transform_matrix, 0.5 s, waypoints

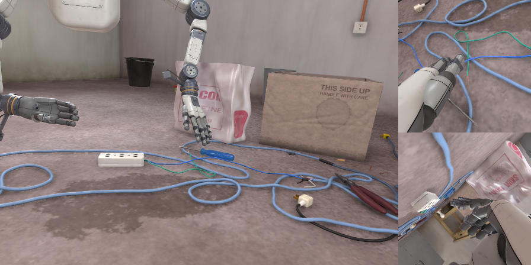R 391 -26 122, 74 67 3, -64 72 -28, 50, tips 15 14 124, 21 79 125, 4 79 125, -12 80 122, -27 82 109. L 321 340 61, -7 -30 -95, -90 -40 19, 29, tips 55 -104 75, 27 -144 97, 4 -153 102, -18 -145 98, -40 -123 85. Camera 1246 157 329, -93 25 -26, 24 97 7
right matrix: 0.208 -0.641 0.739 0.391 -0.187 0.716 0.673 -0.026 -0.960 -0.278 0.029 0.122; gripper: 0.050; thumb: 0.015 0.014 0.124; index: 0.021 0.079 0.125; middle: 0.004 0.079 0.125; ring: -0.012 0.080 0.122; little: -0.027 0.082 0.109
left matrix: 0.440 -0.895 -0.070 0.321 -0.866 -0.403 -0.296 0.340 0.237 0.190 -0.953 0.061; gripper: 0.029; thumb: 0.055 -0.104 0.075; index: 0.027 -0.144 0.097; middle: 0.004 -0.153 0.102; ring: -0.018 -0.145 0.098; little: -0.040 -0.123 0.085

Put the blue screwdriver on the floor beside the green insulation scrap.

right thumb: 0.015 0.014 0.125; middle: 0.004 0.080 0.125
left matrix: 0.688 -0.726 0.021 0.312 -0.655 -0.633 -0.412 0.329 0.312 0.269 -0.911 0.055; gripper: 0.030; index: 0.027 -0.144 0.096; little: -0.040 -0.122 0.086
